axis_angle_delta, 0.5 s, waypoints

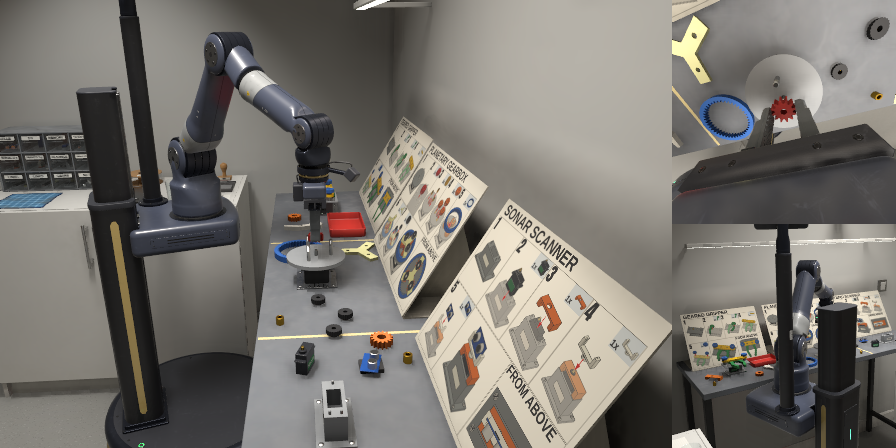R 263 -497 117, 0 1 -100, -28 -96 -1, 33. Base. Camera -73 -1557 529, 32 89 -33, 94 -35 -1

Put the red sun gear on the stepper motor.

position: 0.0 0.0 -1.3; gripper: 2.5
